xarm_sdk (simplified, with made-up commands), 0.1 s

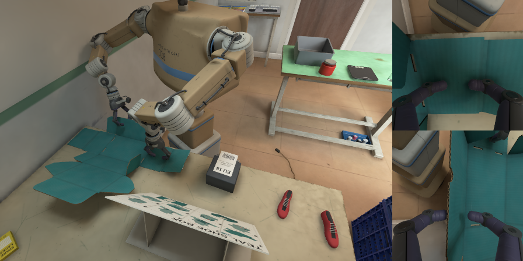R 329 -170 64, 8 39 -92, 84 47 27, 32, tips 0 -24 131, 0 24 131. L 307 93 2, 1 -1 -100, -49 87 -1, 34, tips 0 25 130, 0 -25 131. Base. Camera 527 646 735, -46 -54 -70, -74 67 -3
right.set_servo_cartesian([329.1, -170.3, 64.0, 163.5, -17.0, 124.4])
right.set_gripper_position(212)
right.move_thumb(0.0, -24.1, 130.6)
right.move_index(0.0, 24.0, 130.9)
left.set_servo_cartesian([307.1, 93.4, 1.6, -179.2, 0.1, -150.4])
left.set_gripper_position(228)
left.move_thumb(0.0, 25.5, 130.1)
left.move_index(0.0, -24.9, 130.7)
base.move(0.0, 0.0, 0.0)

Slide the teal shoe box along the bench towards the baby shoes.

right.set_servo_cartesian([344.2, -163.4, 68.7, 164.4, -20.6, 125.1])
right.set_gripper_position(211)
right.move_index(0.0, 23.8, 130.8)
left.set_servo_cartesian([307.0, 92.9, -0.9, -178.9, 0.1, -150.4])
left.set_gripper_position(237)
left.move_thumb(0.0, 25.5, 131.3)
left.move_index(0.0, -25.2, 130.8)
